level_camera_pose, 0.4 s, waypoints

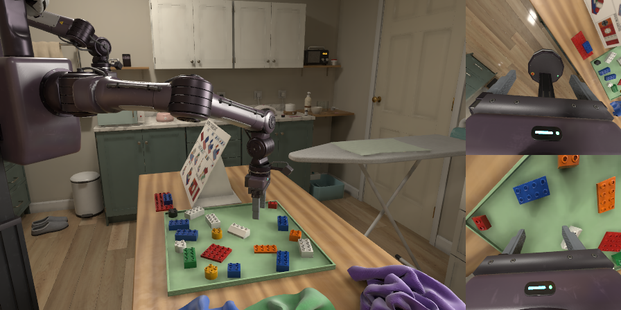R 80 436 921, -1 100 0, -30 0 -95, 75. L -488 128 1209, 0 100 0, 87 0 -49, 110. Base. Camera 497, 0 27 96, 100 1 0
R520609480499600500470500405075 L378532552500600500587500451110 B500500500

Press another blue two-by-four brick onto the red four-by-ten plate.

R538611478500600500489500401075
